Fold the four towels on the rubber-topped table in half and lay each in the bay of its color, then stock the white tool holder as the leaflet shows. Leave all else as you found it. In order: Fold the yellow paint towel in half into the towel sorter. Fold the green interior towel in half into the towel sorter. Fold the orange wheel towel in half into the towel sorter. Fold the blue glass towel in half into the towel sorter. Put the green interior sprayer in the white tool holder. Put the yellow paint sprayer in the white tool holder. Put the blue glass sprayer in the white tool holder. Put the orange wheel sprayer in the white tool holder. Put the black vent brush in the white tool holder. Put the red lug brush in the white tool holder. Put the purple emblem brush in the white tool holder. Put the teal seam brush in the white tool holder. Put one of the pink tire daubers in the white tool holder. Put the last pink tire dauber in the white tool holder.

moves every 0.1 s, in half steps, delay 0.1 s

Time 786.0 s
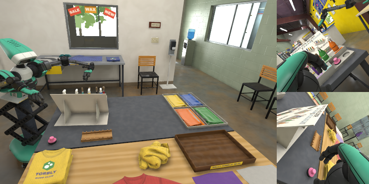C524 R325645503519595475598482507045t514517624i524577626m507577626r490540566l478539559e213629501 L357659684494586450511550586035t514478624i523428625m507427625r490460567l479461560e285620733

R537546453498502500500
R543552454498502502500
R547554453
R549554454498502500500e544516507
R550556456498502502500
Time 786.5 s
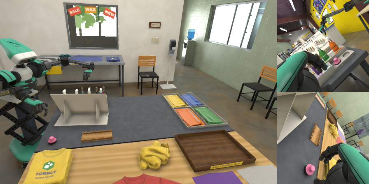C524 R336659489517595474598484506045t514517624i524577626m507577626r490540566l478539559e222634502 L357659684494586450511550586035t514478624i523428625m507427625r490460567l479461560e285620733

R552552458
R549552463
R546548465498502500500
R541542471
R536534476
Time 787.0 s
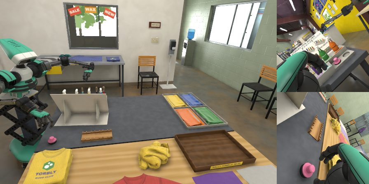C524 R348673477515595473599486505045t514517624i524577626m507577626r490540566l478539559e236640505 L357659684494586450511550586035t514478624i523428625m507427625r490460567l479461560e285621733

R527526482500500500500
R518516488
R511508494
hold
hold
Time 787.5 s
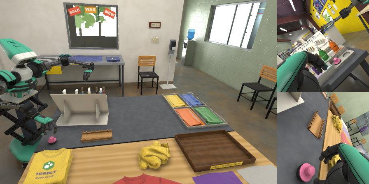C524 R355680473514595473599486505045t514517624i524577626m507577626r490540566l478539559e245642509 L357659684494586450511550586035t514478624i523428625m507427625r490460567l479461560e285621733

hold
hold
R500502500
R500504500
R500508500
R500510500m500499499
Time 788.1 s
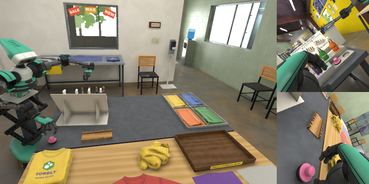C524 R355681473515595473599486505045t514517624i524577626m507577626r490540566l478539559e245642509 L357659684494586450511550586035t514478624i523428625m507427625r490460567l479461560e285621733

R500514500
R500516500t501501500i499499500m500499500
R500518500
R500518500
R500518502
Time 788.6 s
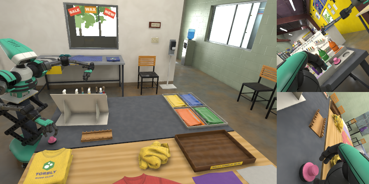C524 R355685473515595473599486505044t515517624i523576626m507576625r490540566l478539559e245644509 L357659684494586450511550586035t514478624i523428625m507427625r490460567l479461560e285621733

R500518502i500499500
R500516500
R498514500
R498508500
R500504500
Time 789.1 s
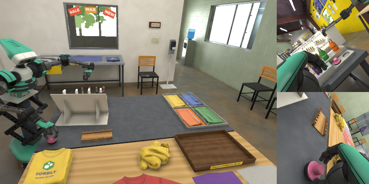C524 R355689473515595473599486505043t515518624i523575626m507576625r490540566l478539559e245645510 L357659684494586450511550586035t514478624i523428625m507427625r490460567l479461560e285621733

R500502500
hold
hold
Rt500502500i500498500m500497500
Rt500503500m500498500
Rt500509499i500495499m499496499r500500498l501501498
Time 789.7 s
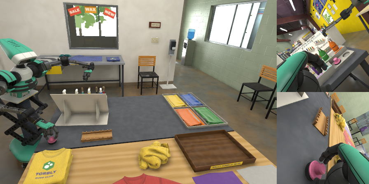C524 R355690473515595473599486505041t515519624i523574626m507574625r490540566l478539559e245646510 L357659684494586450511550586035t514478624i523428625m507427625r490460567l479461560e285621733

Rt500501500i500499500m500499500r500500501l501500500
Rt500504499i500496499m500496499r500500499l500500499
Rt500499500i500499500m500499500r500500501l500500501
Rt500503500i500498500m500499500
Rt500509499i500496500m500497500r500500498l500501499
Rt500502501i500498501m500497501r500500501l500500501
Rt500501500i500498500m500498500r500500501l501500500
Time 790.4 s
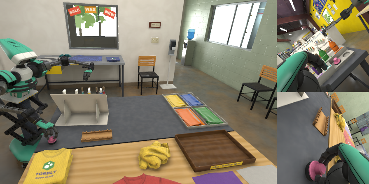C524 R355690473515595473599486505028t515527624i523569625m506570625r490540565l479539559e245646510 L357659684494586450511550586035t514478624i523428625m507427625r490460567l479461560e285621733

Rt500506499i500496499m500496499r500500499l501500499
Rt501515496i499491498m500491497r500500497l501500497
Rt501515496r500500497
R498498498i499492498r500500497l500500497
Rt501515496i499492498m499493498r500500497
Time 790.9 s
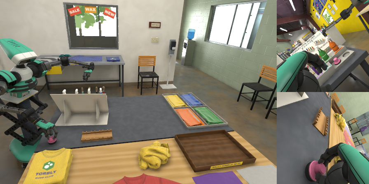C524 R355690473515595473599486505021t515529624i523565625m507566625r490540563l479539557e245646510 L357659684494586450511550586035t514478624i523428625m507427625r490460567l479461560e285621733

Rr500500497l500500498
Rr500500497l500501498
hold
Rr500501498l500501498
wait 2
R500494502r500501499l500501499
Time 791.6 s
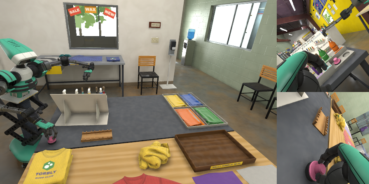C524 R355690473515595473599486505021t515530624i523565625m506566625r490541558l478541552e245646510 L357659684494586450511550586035t514478624i523428625m507427625r490460567l479461560e285621733

R498490502
R495482503
R493476504r499501499
R491470504
R491468504
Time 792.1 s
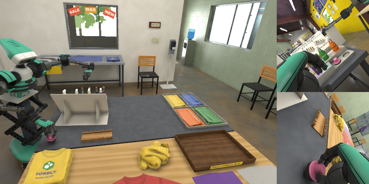C524 R354686474515595473599486505021t515530624i523565625m506566625r490542557l478542551e244645509 L357659684494586450511550586035t514478624i523428625m507427625r490460567l479461560e285621733

R493470506
R493474504
R495480503
R497486503
R498492502
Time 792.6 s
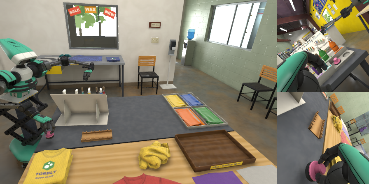C524 R352679475515595473599486505021t515530624i523565625m506566625r490542556l478542551e241642507 L357659684494586450511550586035t514478624i523428625m507427625r490460567l479461560e285621733

hold
hold
R493492504
R486484509
R475472516e468482486
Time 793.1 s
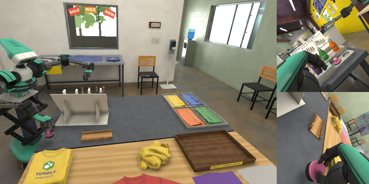C524 R351678475515595473599486505021t515530624i523565625m506566625r490542556l478542551e240642507 L357659684494586450511550586035t514478624i523428625m507427625r490460567l479461560e285621733

R464462524500500498500
R456452532
R449448538502498498500
R445440541
R442436545502498500500
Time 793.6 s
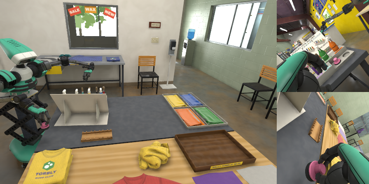C524 R341666484517595473599484505021t515530624i523565625m506566625r490542556l478542551e228637503 L357659684494586450511550586035t514478624i523428625m507427625r490460567l479461560e285620732

R443436549502498498500
R448438550
R452442552502498500500
R458446550502498500500
R464450551502498500500
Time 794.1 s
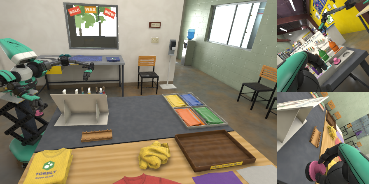C524 R327650498519594474598482507021t515530624i523565625m506566625r490542556l478542551e214630501 L357659684494586450511550586035t514478624i523428625m507427625r490460567l479461560e285620732

R469452554502498500500
R470452558502498500500
R470450560504498499500
R471450564504498499500
R472452568504498499500
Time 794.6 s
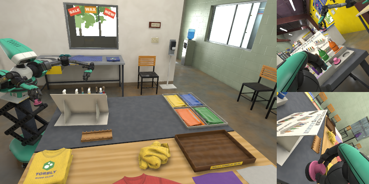C524 R320637513521595476598480508021t515530624i523565625m506566625r490542556l478542551e211628501 L357659684494586450511550586035t514478624i523428625m507427625r490460567l479461560e285620732

R472456570504498499500
R475458571504498499500
R479464572504498499500
R481470574504498499500
R483478573504496499500e542496505
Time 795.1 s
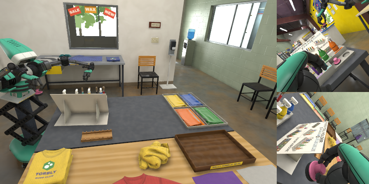C524 R314626533523595479597479509021t515530624i523565625m506566625r490542556l478542551e217628501 L357659684494586450511550586035t514478624i523428625m507427625r490460567l479461560e285620732

R487486572e544496507
R490494576502496502500e551496509
R491500582502496502500
R492504586502496502500
R493506588502494502500
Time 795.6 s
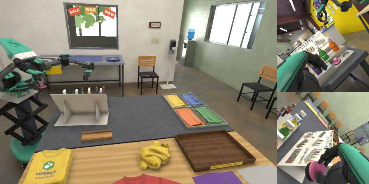C524 R311624554523595482597479512021t515530624i523565625m506566625r490542556l478542551e230627503 L357659684494586450511550586035t514478624i523428625m507427625r490460567l479461560e285620732

R493508590502494502500
R494510592500494502500t500515496m501493498r500501499
R494512592500492502500
R495512589502492502500e564488541
R496512583502494502500
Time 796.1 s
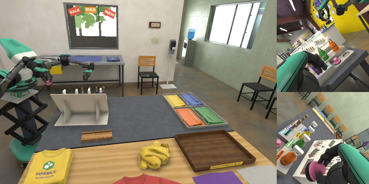C524 R311627579523596484596480517021t515530624i523565625m507566625r490543556l478542551e250627511 L357659684494586450511550586035t514478624i523428625m507427625r490460567l479461560e285620732

R494514575500494502500
R496516566500494502500
R499518560500496502500
R499522553500496502500
R501528549498496502500
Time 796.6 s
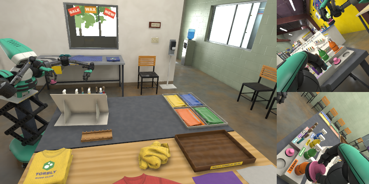C524 R310631598522597485596482522021t515530624i523565625m507566625r490543556l478542551e264624522 L357659684494586450511550586035t514478624i523428625m507427625r490460567l479461560e285620732

R506536546497496505500
R509544543497496503500
R513550540495498503500
R514554538495498503500e521510530
R516556533495496503500t502515495e516510525
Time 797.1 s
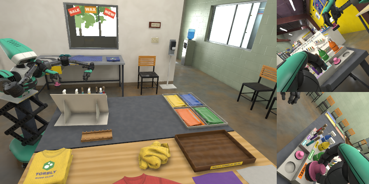C524 R313643609518597482596487525021t514530624i523565625m507566625r490543556l478542551e272627531 L357659684494586450511550586035t514478624i523428625m507427625r490460567l479461560e285620733

R516556527495496503500
R516552519496498501500
R517550513498500500500
R518548506
R519546502
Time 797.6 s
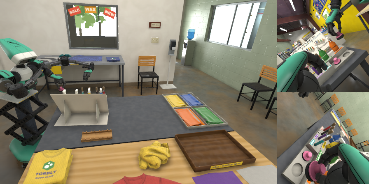C524 R318658615516596478596490527021t515530624i523565625m507566625r490543556l478542551e276631536 L357659684494586450511550586035t514478624i523428625m507427625r490460567l479461560e285620733

R520544500
R520544500
R520544498
R520540498
R516534499
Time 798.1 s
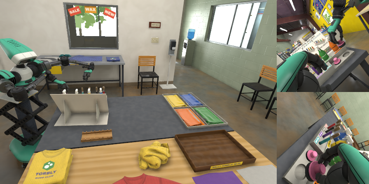C524 R324670615516596478596490527021t515530624i523565625m507566625r490543556l478542551e275638535 L357659684494586450511550586035t514478624i523428625m507427625r490460567l479461560e285620733

R510530500e498506498
R506526499
R506520499
R504520499
R504520499
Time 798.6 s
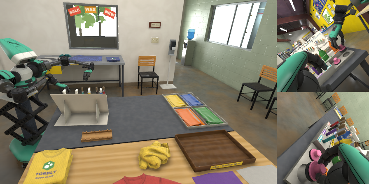C524 R326677614517596478596490527021t515530624i523565625m507566625r490543556l478542551e275640535 L357659684494586450511550586035t514478624i523428625m507427625r490460567l479461560e285620732

R503518497
R502514498
R500512500
R500512500
R500508500
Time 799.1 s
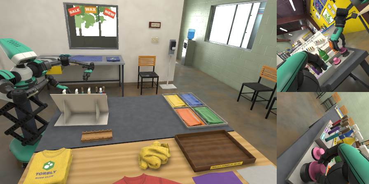C524 R327682614517596479596490527021t515530624i523565625m507566625r490543556l478542551e274643534 L357659684494586450511550586035t514478624i523428625m507427625r490460567l479461560e285620732

R502504500
Rt503515496m499492497
hold
hold
R498500500
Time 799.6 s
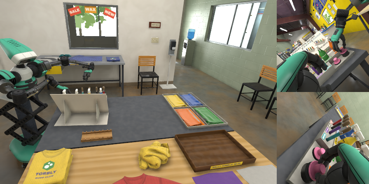C524 R327683614517596479596490527021t517530624i523565625m506566625r490543556l478542551e274643534 L357659684494586450511550586035t514478624i523428625m507427625r490460567l479461560e285620732

hold
R498504498
R498504498t500515495
R498504500
R498504500
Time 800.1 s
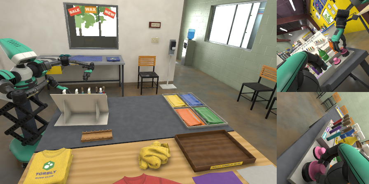C524 R327684614517596479596490527021t517530624i523565625m506566625r490543556l478542551e274644534 L357659684494586450511550586035t514478624i523428625m507427625r490460567l479461560e285620732

R500506500
R500506500
R500506500
R500506500
R500506500
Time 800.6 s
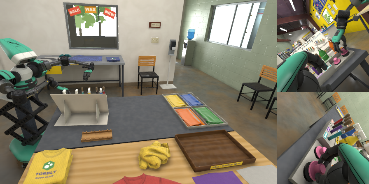C524 R327686614517596479596489527021t516530624i523565625m506566625r490543556l478542551e274645534 L357659684494586450511550586035t514478624i523428625m507427625r490460567l479461560e285620732

R498506500
R498506500
R500506500
R500506500t499515496
R500506500
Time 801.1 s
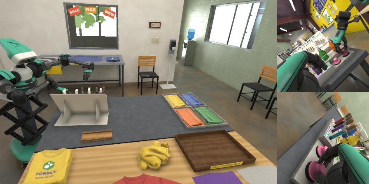C524 R327687614517596479596490527021t516530624i523565625m506566625r490543556l478542551e273646534 L357659684494586450511550586035t514478624i523428625m507427625r490460567l479461560e285620732

R500504500
R500504500
hold
R500502500
R500502500
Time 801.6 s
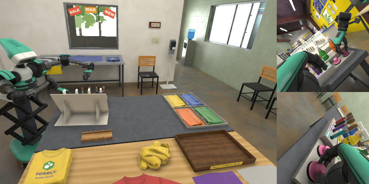C524 R327689614517596479596489527021t515529624i523565625m506566625r490543556l478542551e273646534 L357659684494586450511550586035t514478624i523428625m507427625r490460567l479461560e285620732

hold
R498502498
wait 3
Rt501508498i500496499m500496499
R500502500t501500500i500500501m500499500
Rt500499500i500501500m500501500
Rt500499500i500502500m500502500
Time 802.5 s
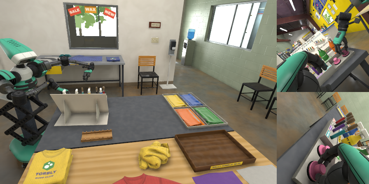C524 R327689614517596479596489527023t515528624i524566626m506567625r490543556l478542551e273646534 L357659684494586450511550586035t514478624i523428625m507427625r490460567l479461560e285620732

Rt500498500i500502500m500502500
Rt500497500i500503500m500503500
hold
Rt500498500m500501500r500499504l501498502
Rl501498503
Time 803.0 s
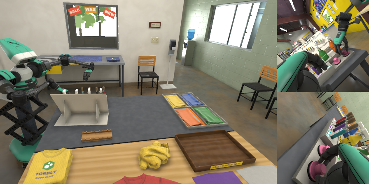C524 R327689614517596479596490527030t515525624i524569626m506570625r490543556l478542551e273647534 L357659684494586450511550586035t514478624i523428625m507427625r490460567l479461560e285620732

Rr500498507l500498506
Rt500496500i500504500m500503500
R500500500r500501503
Rr500500502l501500502
Rr500500502
